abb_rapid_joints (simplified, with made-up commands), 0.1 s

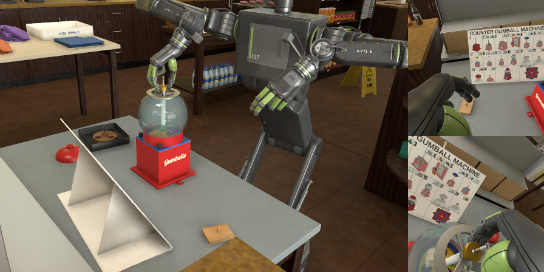R joints 114 48 -107 128 69 -92 109, 434 -200 335, -1 2 -100, 86 -51 -2, 22, tips 15 29 124, 24 66 125, 6 66 125, -10 42 56, -22 42 51. L joints 111 74 -108 142 64 -50 90, 380 146 341, -1 -51 -86, -100 0 1, 70, tips 15 -5 125, 24 -89 125, 6 -90 125, -10 -41 66, -21 -39 60. Torso joints 429. Base. Camera 1319 616 722, -73 -53 -43, -60 80 5
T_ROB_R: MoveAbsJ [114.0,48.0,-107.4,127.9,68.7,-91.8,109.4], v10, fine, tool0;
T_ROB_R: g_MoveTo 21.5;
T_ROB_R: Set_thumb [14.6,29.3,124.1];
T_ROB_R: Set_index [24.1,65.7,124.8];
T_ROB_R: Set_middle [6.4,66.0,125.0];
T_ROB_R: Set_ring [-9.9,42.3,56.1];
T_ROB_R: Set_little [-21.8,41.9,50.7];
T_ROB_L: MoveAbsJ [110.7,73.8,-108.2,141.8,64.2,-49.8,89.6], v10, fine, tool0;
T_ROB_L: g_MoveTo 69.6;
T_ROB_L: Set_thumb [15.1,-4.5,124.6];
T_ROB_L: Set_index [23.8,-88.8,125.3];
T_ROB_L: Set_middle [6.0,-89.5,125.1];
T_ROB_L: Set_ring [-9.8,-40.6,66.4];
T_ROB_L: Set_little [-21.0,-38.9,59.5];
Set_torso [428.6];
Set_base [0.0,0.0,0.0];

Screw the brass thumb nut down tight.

T_ROB_R: MoveAbsJ [116.7,36.6,-112.3,118.9,81.4,-101.4,135.6], v500, fine, tool0;
T_ROB_R: g_MoveTo 6.2;
T_ROB_R: Set_thumb [18.4,49.2,118.1];
T_ROB_R: Set_index [22.3,57.1,122.6];
T_ROB_R: Set_middle [6.1,56.1,121.3];
T_ROB_R: Set_ring [-10.4,41.8,56.7];
T_ROB_R: Set_little [-21.4,42.0,50.5];
T_ROB_L: MoveAbsJ [110.5,73.8,-108.3,141.8,63.8,-49.6,89.7], v10, fine, tool0;
T_ROB_L: g_MoveTo 69.4;
T_ROB_L: Set_thumb [15.3,-4.7,124.6];
T_ROB_L: Set_index [23.4,-87.8,125.4];
T_ROB_L: Set_middle [6.0,-89.7,125.1];
T_ROB_L: Set_ring [-9.8,-40.7,66.4];
T_ROB_L: Set_little [-21.6,-38.6,59.6];
Set_torso [430.2];
Set_base [-0.1,0.1,0.0];
